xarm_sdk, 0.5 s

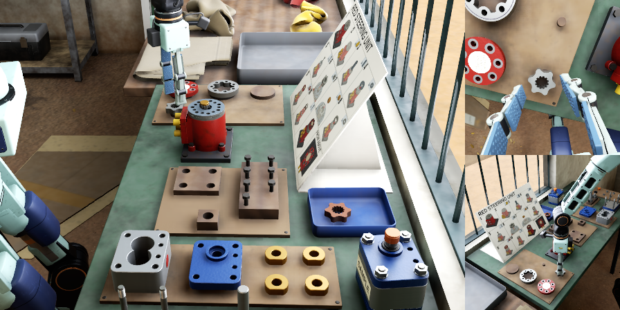R 433 213 892, 0 0 -100, 28 -96 0, 60. Base. Camera 314 -1095 1527, 16 83 -53, 98 -21 -2
arm.set_servo_cartesian([432.6, 213.2, 892.2, -180.0, 0.2, 16.1])
arm.set_gripper_position(368)
base.move(0.0, 0.0, 0.0)

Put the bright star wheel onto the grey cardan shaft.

arm.set_servo_cartesian([431.3, 213.8, 875.6, -179.9, 0.1, 16.6])
base.move(-0.1, 0.1, 0.0)
